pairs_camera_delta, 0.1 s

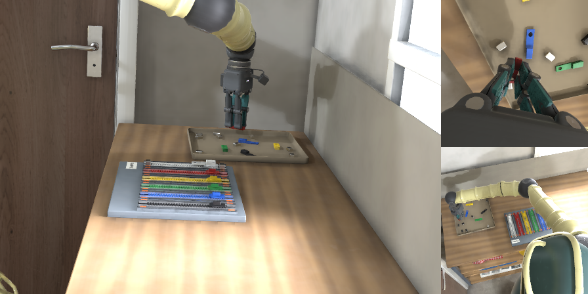R 43 -74 2065, -6 96 26, -50 20 -84, 12. Base. Camera 509, 6 -96 -26

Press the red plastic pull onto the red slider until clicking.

position x=-6 y=-10 z=-49 rotation rx=+0.2 ry=-3.4 rz=-0.9 grip=-12
